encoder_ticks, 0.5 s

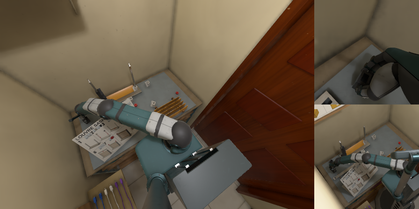R joints -41 82 46 22 32, 601 513 854, -24 21 -95, 95 27 -18, 28, tips 15 26 123, 23 69 125, 6 69 125. Torso joints 759. Base. Camera -1 141 1695, 45 -25 -86, -49 -87 0
1580,2978,2569,2302,2409,28,15,26,123,23,69,125,6,69,125,759,0,0,2048

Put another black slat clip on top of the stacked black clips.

1629,2760,2756,2335,2392,14,15,36,121,23,62,123,6,63,123,759,0,0,2048
